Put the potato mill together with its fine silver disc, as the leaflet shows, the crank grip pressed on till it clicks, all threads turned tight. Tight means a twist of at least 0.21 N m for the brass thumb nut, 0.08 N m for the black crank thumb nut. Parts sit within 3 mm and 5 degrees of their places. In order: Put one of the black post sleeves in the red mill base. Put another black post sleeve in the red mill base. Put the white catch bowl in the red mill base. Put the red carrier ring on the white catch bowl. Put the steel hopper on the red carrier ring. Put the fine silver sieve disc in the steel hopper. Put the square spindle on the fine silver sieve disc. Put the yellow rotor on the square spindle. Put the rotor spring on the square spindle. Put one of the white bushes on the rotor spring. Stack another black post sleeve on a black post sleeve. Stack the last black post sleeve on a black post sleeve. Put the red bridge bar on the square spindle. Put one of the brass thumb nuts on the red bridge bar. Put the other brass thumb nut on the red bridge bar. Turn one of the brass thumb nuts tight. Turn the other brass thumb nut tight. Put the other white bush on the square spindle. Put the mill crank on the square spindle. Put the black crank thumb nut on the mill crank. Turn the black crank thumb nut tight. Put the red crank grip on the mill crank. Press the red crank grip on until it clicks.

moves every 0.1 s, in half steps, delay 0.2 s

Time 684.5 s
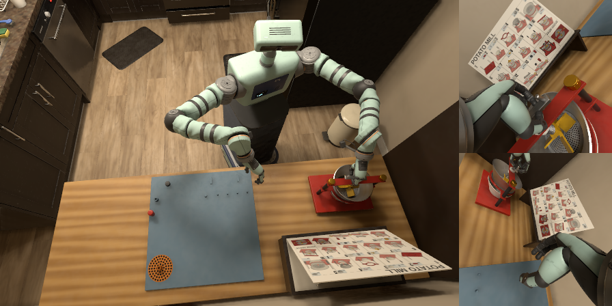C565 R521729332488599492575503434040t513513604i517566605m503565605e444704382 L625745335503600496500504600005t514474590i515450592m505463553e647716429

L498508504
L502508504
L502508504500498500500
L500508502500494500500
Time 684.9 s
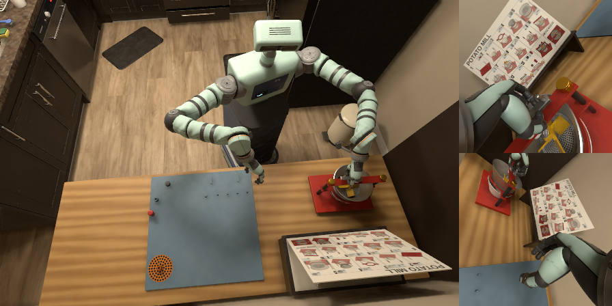C565 R521729332488599492575503434040t513513604i517566605m503565605e444704382 L624748335503600496500504600005t514474590i515450592m505463553e647718429

L498508500500492500500
L500506500500492500500
L500506500500492500500
hold
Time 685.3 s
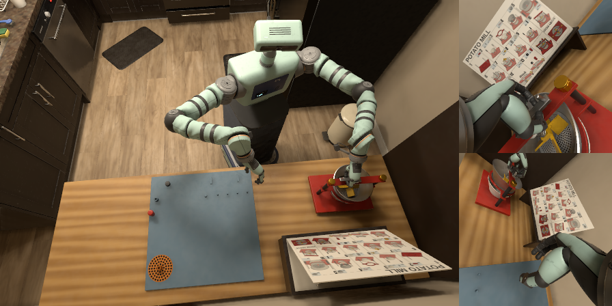C565 R521729332488599492575503434040t513513604i517566605m503565605e444704382 L624750334503600496495504600005t514474590i515450592m505463553e647718428

hold
hold
hold
hold
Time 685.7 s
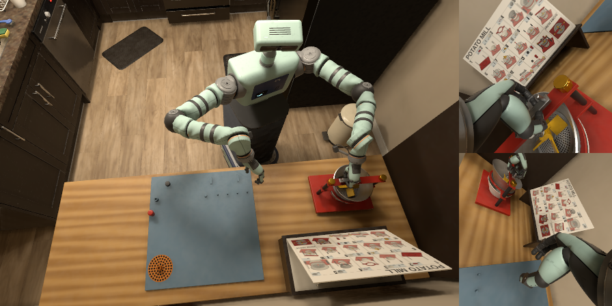C565 R521729332488599492575503434040t513513604i517566605m503565605e444704382 L624751334503600496493504600005t514474590i515450592m505463553e647718428

hold
hold
hold
Lt502494498i501506496m500499499
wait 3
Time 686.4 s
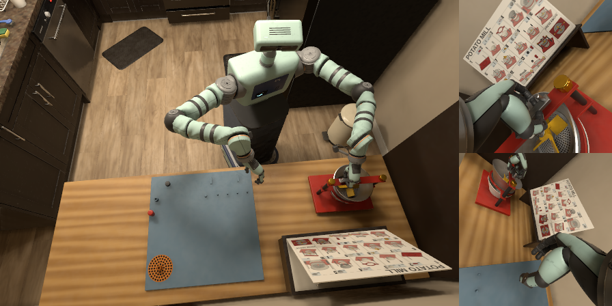C565 R521729332488599492575503434040t513513604i517566605m503565605e444704382 L624751334503600496493504600006t515474590i515450591m505462553e647718428

hold
Lt500497499i500503499
Lt499500500i500501500
Lt500501500i500499500
Lt500502500i500498500
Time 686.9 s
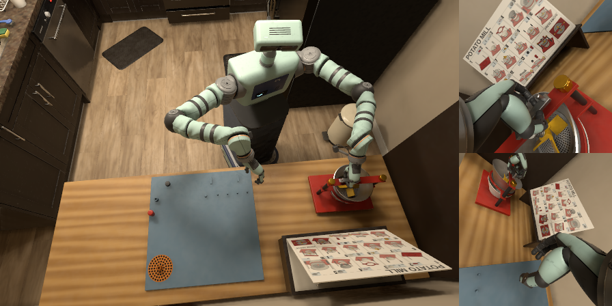C565 R521729332488599492575503434040t513513604i517566605m503565605e444704382 L624751334503600496493504600006t515475591i515450591m505462552e647718428

Lt500503500i500498500
Lt500503500i500497500
Lt499505500i499493500m500501504
Li499493500m500502506
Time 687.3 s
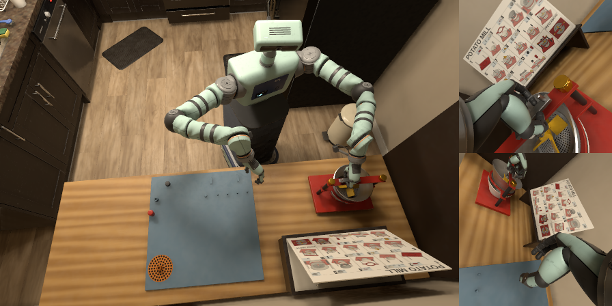C565 R521729332488599492575503434040t513513604i517566605m503565605e444704382 L624751334503600496493504600010t515477591i515448592m505462552e647718428

Lt499502500m500501507
Lm500500505
L500492504m500500504
L500480504
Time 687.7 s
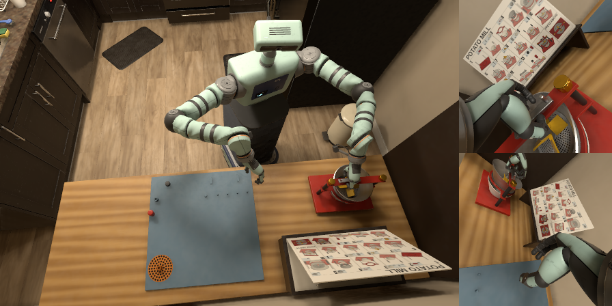C565 R521729332488599492575503434040t513513604i517566605m503565605e444704382 L624751334503600496493504600016t514481591i514441592m505464559e647718428

L500464504
L500452504
L502450504
L500454504
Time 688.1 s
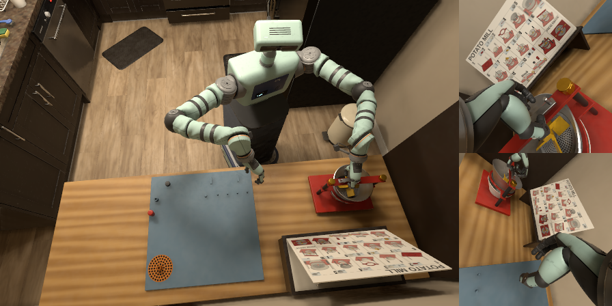C565 R521729332488599492575504434040t513513604i517566605m503565605e444704382 L623746334503600496493504600016t514481591i514440592m505464562e646715428

L500468504
hold
hold
hold
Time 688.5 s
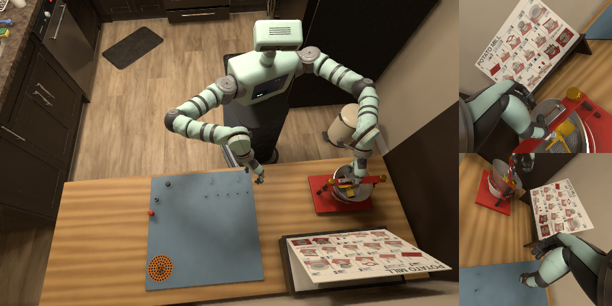C565 R521729332488599492575503434040t513513604i517566605m503565605e444704382 L623738334503600496493504600016t514481591i514440592m505464562e645712428

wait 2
Lt500502503i499497504m500500504
Lt500509510i500488511m499495519
Lt500520513i502477513m498476537
Lt501524509i503478508m498456537
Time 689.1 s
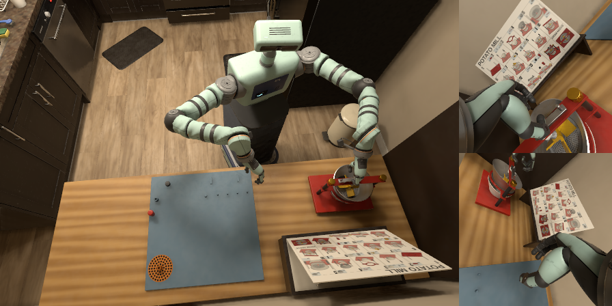C565 R521729332488599492575503434040t513513604i517566605m503565605e444704382 L623738334503600496493504600021t514484594i513436597m506464568e645712428

Lt499520503i504484501m498453523
Lm501469507
Lt498506499m501484500
hold
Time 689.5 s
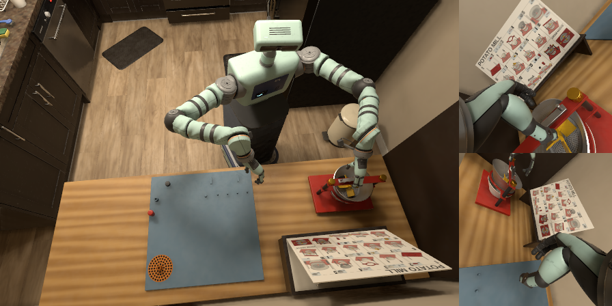C565 R521729332488599492575503434040t513513604i517566605m503565605e444704382 L623738334503600496493504600077t514507604i517413605m503420605e645712428

hold
Lm500499500
hold
B500500499
B500500494
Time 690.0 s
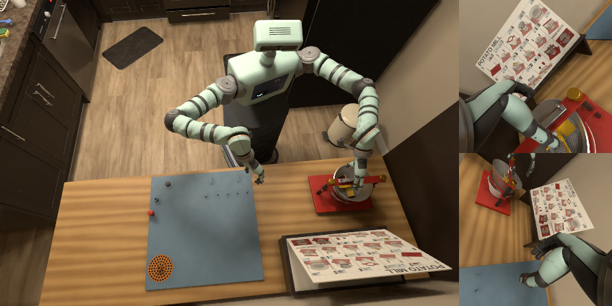C565 R521729332488599492575503434040t513513604i517566605m503565605e444704382 L623738334503600496493504600081t512511603i518411604m504411605e645712428

B500499486
B500498478
B501498470
B501497462
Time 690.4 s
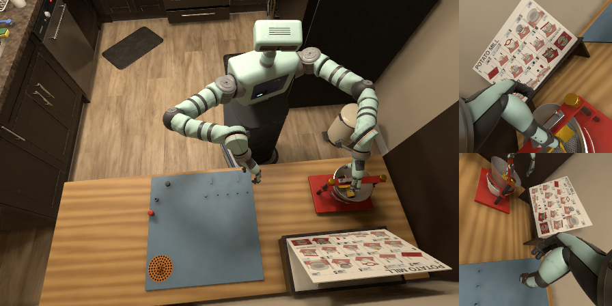C565 R515729333488599492573504431040t513513604i517566605m503565605e440704385 L618738331503600496497504600081t512511603i518411604m504411605e642712423

L500496502 B500496455
B500496448
B501496442
B501496436
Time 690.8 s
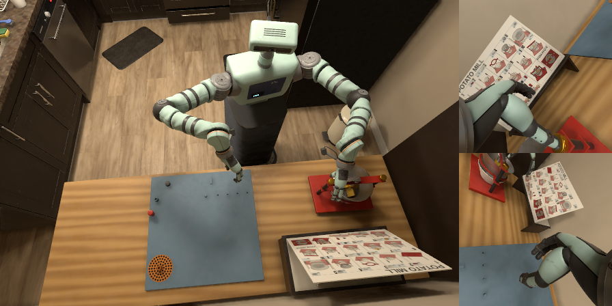C565 R494730336487599494563504422040t513513604i517566605m503565605e427704399 L595738320503600496511504599081t512511603i518411604m504411605e632712409

B501495432
B501495428
B501494424
B500494421
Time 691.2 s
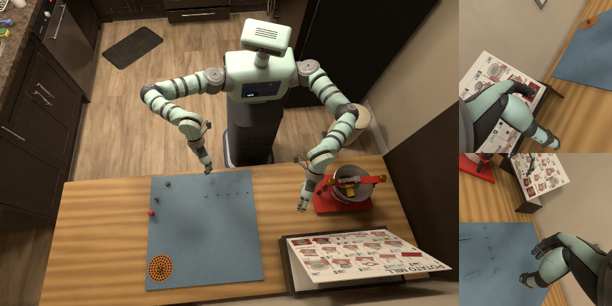C565 R464729347486599497545504411040t513513604i517566605m503565605e411704422 L560738310502600495531504595081t512511603i518411604m504411605e614712389

B500494420
B501494419
B501494419
B501494420
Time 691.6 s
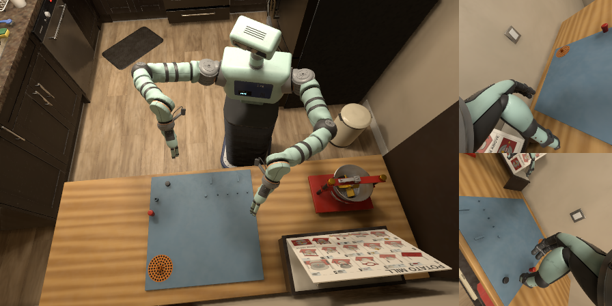C565 R432729368485599500522503403040t513513604i517566605m503565605e399704453 L515738309501600495554504584081t512511603i518411604m504411605e587712372

B501495421
B500495424
B500495427
B501495432
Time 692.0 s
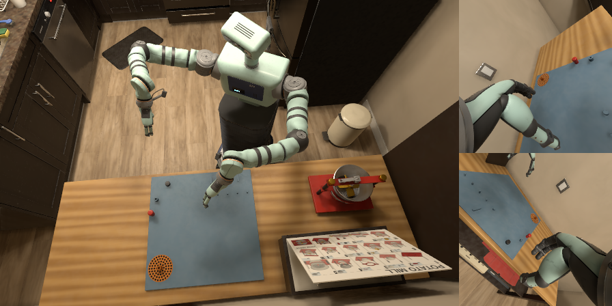C565 R406730395486599504498504400040t513513604i517566605m503565605e395704486 L472738317499600495572504569081t512511603i518411604m504411605e558712361

B501495436
B501495442
B501496448
B500497455
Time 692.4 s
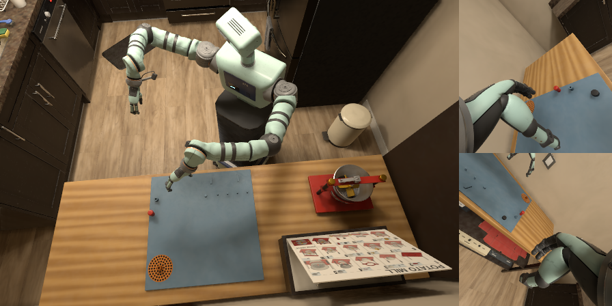C565 R390730422487599506478503403040t513513604i517566605m503565605e397704513 L440738333498600495585504553081t512511603i518411604m504411605e532712358

B500497461
B500498469
B500499477
B500499485
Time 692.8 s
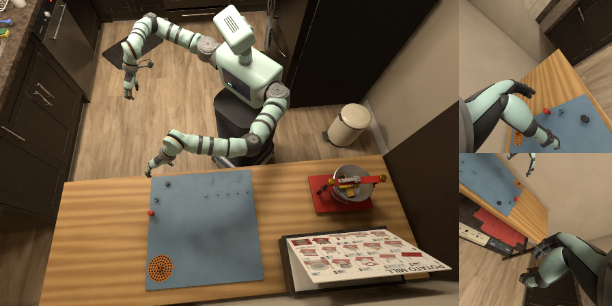C565 R383729440488599508466503406040t513513604i517566605m503565605e401704529 L422738345498600495590504542081t512511603i518411604m504411605e517712359

hold
hold
hold
hold
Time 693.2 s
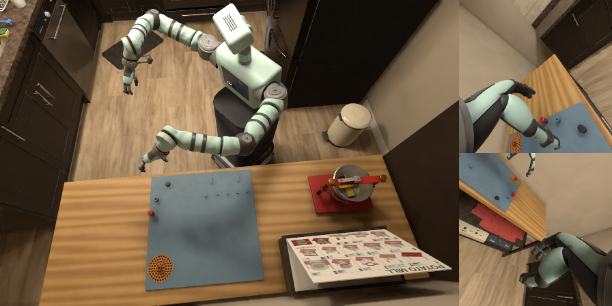C565 R382730443488599508464504407040t513513604i517566605m503565605e402704532 L418738348498600496592504540081t512511603i518411604m504411605e513712359

hold
hold
hold
hold
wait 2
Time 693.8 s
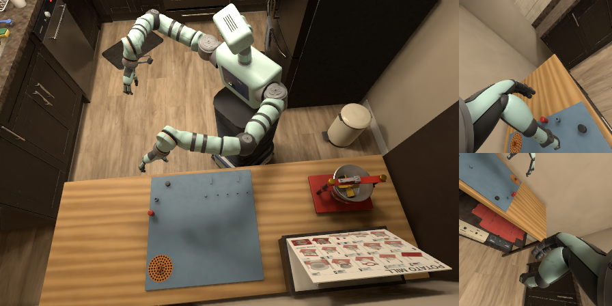C565 R382729443488599508464503407040t513513604i517566605m503565605e402704532 L418738348498600496592504540081t512511603i518411604m504411605e513712359

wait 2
L502518500t500492501i500506501m500504500
L502542498502498500500t500486501i500513501m500510500
L500566496502496500500t500483501i500515501m500513500
L500582494502496498500t500485500i500513500m500513500
L500588496502496498500t500487500i500512500m500513500
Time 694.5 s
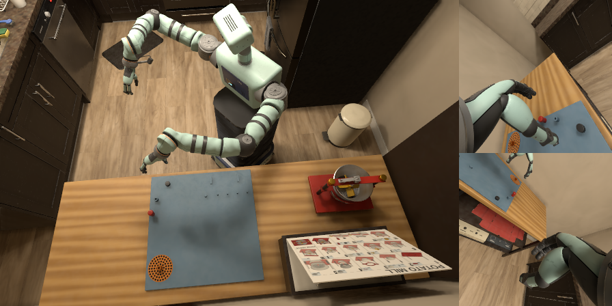C565 R382729443488599508464503407040t513513604i517566605m503565605e402704532 L418744347498600496591504541070t512501604i517421605m504417605e514717358

L498590496502496500500t500495500i500505500m500512500
L498590496502496500500t500496500i500505500m500505500
L500590496502496500500m500504500
L500588496502494500500t500497500i500503500m499500500
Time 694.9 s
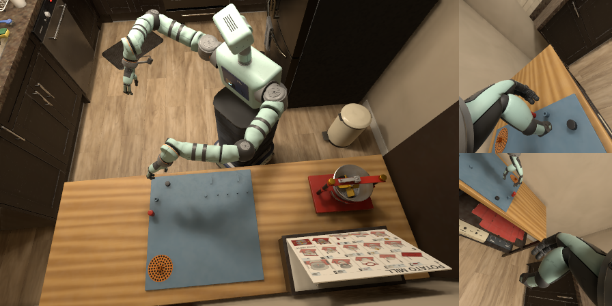C565 R382729443488599508464503407040t513513604i517566605m503565605e402704532 L417768346499600498590501544043t512488604i517433605m504433605e513727358

L498582496502496498500t500499500m500502500
L500564498502498500500t500498500i500502500m500501500
L502542500t501494500i500505500m500503500
L504518500500498500500t500500501i500499500m500501500
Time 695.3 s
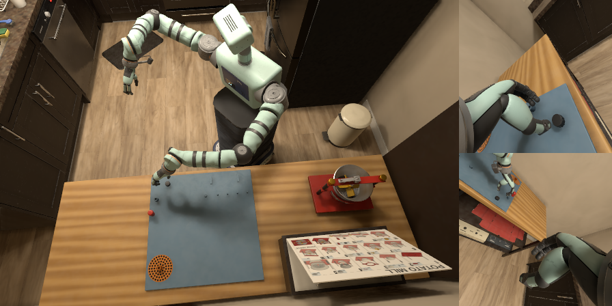C565 R382729443488599508464503407040t513513604i517566605m503565605e402704532 L416784345500600500588500547039t512486604i517436605m504434605e511737360

Lt500501500i500498500
Lt500503500
hold
L504500500
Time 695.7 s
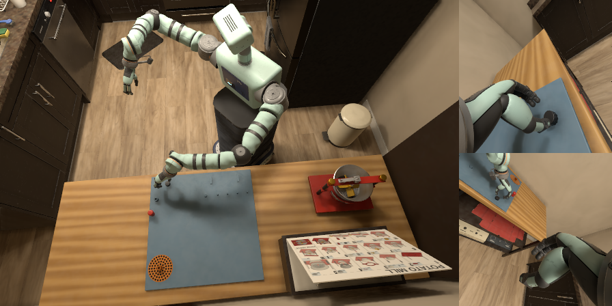C565 R382729443488599508464503407040t513513604i517566605m503565605e402704532 L416788345500600500588500548037t513485604i517436605m504436605e511738360

L508512504e502502500
L514526506
L510530504
L506528502
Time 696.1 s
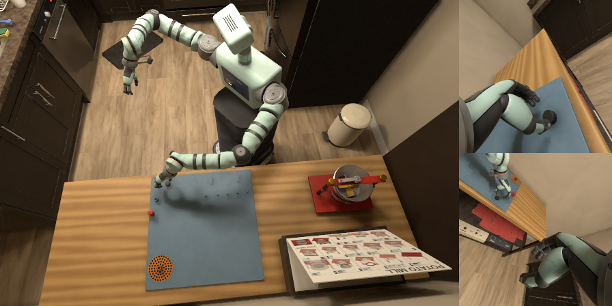C565 R382730443488599508464504407040t513513604i517566605m503565605e402704532 L417791346500600500588500547038t513486604i517435605m504436605e512739360

L504514500
hold
hold
Lt500497500i500502500m500502500
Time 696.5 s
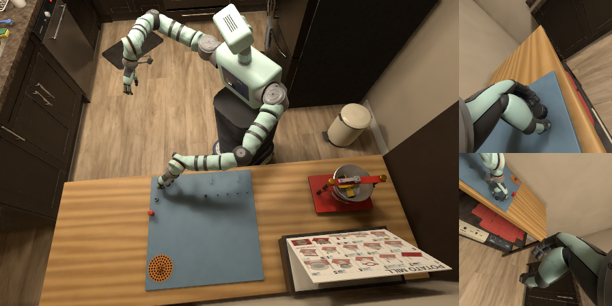C565 R382729443488599508464503407040t513513604i517566605m503565605e402704532 L418796346500600500588500548038t513486604i517435605m504436605e512741360

Lt500495500i500505500m500504500
Lt500495500m500504500
Lt500496500i500505500m500504500
Lt500496500i500505500m500504500
Li500505500m500504500
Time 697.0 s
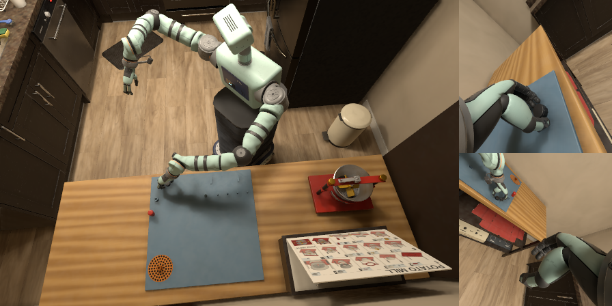C565 R382729443488599508464503407040t513513604i517566605m503565605e402704532 L418796346500600500588500548029t513481604i517440605m504440605e512741360

Lt500496500i500505500m500504500
Lt500496500i500505500m500504500
Lt500496500i500505500m500504500
Lt500501500i501500500m500504500
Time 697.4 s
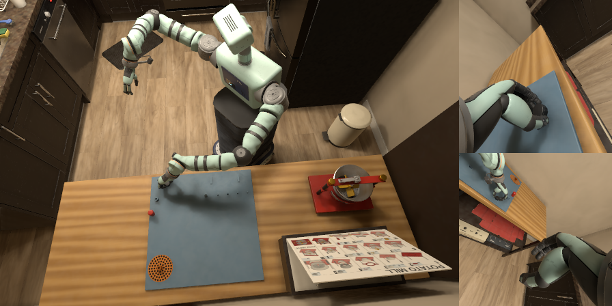C565 R382729443488599508464503407040t513513604i517566605m503565605e402704532 L418796346500600500588500548021t513478605i517444606m504445605e512741360

Lt500497499i500503499m499500500
Lt500492498i500505498m500500499
L502496502t501490498
L502480502m500501499
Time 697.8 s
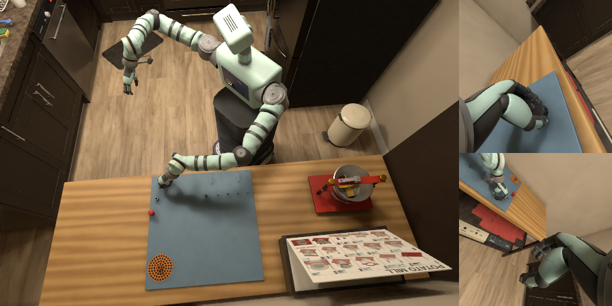C565 R382729443488599508464503407040t513513604i517566605m503565605e402704532 L418796346500600500588500548020t513478604i518445605m503446605e512741360

L506460500i500506499m500502500
L518442498500488502500
L530434497500474500500
L536434497500468500500i499507498m500502499
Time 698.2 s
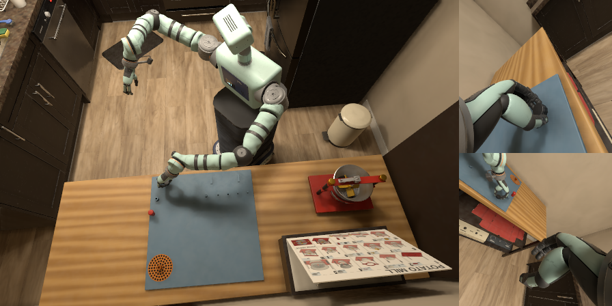C565 R382730443488599508464504407040t513513604i517566605m503565605e402704532 L419789346500600500586500551019t513477604i518445606m503446605e514738358

L536434497500466500500t502491498i499508498
L536434495500464500500t502490498m500503499
L536434495500464498500t502490497e506452496
L538434497500464498500
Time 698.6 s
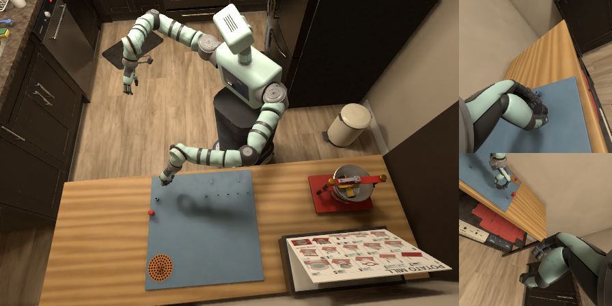C565 R382729443488599508464503407040t513513604i517566605m503565605e402704532 L426775345499600500570501571019t513477604i518445606m503446605e518729355

L538434497500464500500
L538436497500466500500
L538434495500466498500
L538434495502464498500
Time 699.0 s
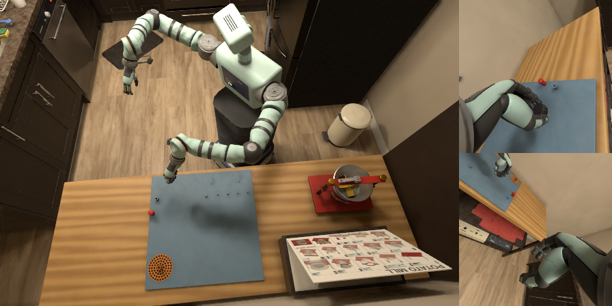C565 R382729443488599508464504407040t513513604i517566605m503565605e402704532 L434761344499600499549501587018t513477604i518445606m503446605e521718354

L538434495502464498500
L538434497500464500500
L538434497500464500500
L536436497500466498500
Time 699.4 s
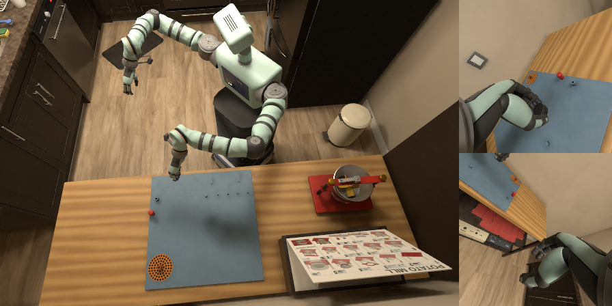C565 R382729443488599508464504407040t513513604i517566605m503565605e402704532 L442747343499600500524500597018t513477604i518445606m503446605e523708356

L536438495500466498500
L532446497500472500500
L524458499500478500500
L514476498500488498500
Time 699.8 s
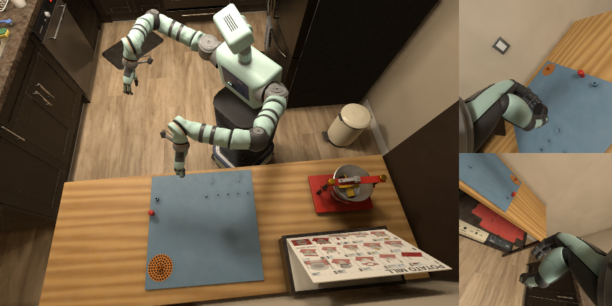C565 R382729443488599508464503407040t513513604i517566605m503565605e402704532 L450734342499600500498500600018t513477604i518445606m503446605e525697359

L506490500500496498500
hold
hold
L504498500
